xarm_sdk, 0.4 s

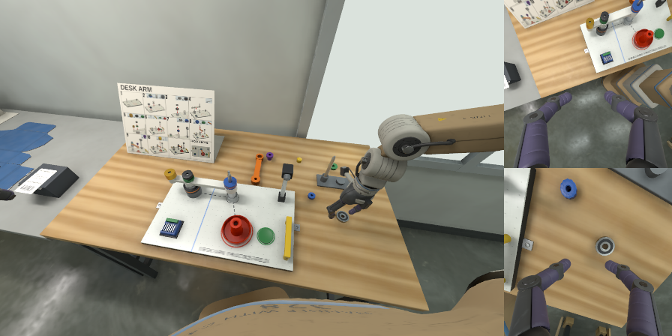R 304 -361 893, 2 1 -100, -2 -100 -1, 53, tips 0 -35 146, 0 35 147. L 357 356 1189, 23 -19 -95, -64 -77 0, 50, tips 0 34 146, 0 -33 147. Base. Head -13 49. Camera 93 -17 1434, 64 -15 -75, -22 -98 0
right.set_servo_cartesian([304.0, -360.6, 892.9, -179.7, -1.1, -1.0])
right.set_gripper_position(359)
right.move_thumb(0.0, -35.2, 146.1)
right.move_index(0.0, 34.7, 146.8)
left.set_servo_cartesian([357.2, 356.4, 1189.3, -180.0, -17.4, -39.7])
left.set_gripper_position(337)
left.move_thumb(0.0, 33.6, 146.0)
left.move_index(0.0, -33.0, 146.7)
base.move(0.0, 0.0, 0.0)
head.move(-12.7, 48.7)

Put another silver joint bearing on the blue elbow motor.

right.set_servo_cartesian([316.3, -398.4, 884.6, -180.0, -0.1, -3.0])
right.set_gripper_position(362)
right.move_thumb(0.0, -35.3, 146.6)
right.move_index(0.0, 35.0, 146.9)
left.set_servo_cartesian([357.6, 356.1, 1189.1, -180.0, -17.4, -39.7])
left.set_gripper_position(336)
left.move_thumb(0.0, 34.3, 146.0)
left.move_index(0.0, -32.8, 146.8)
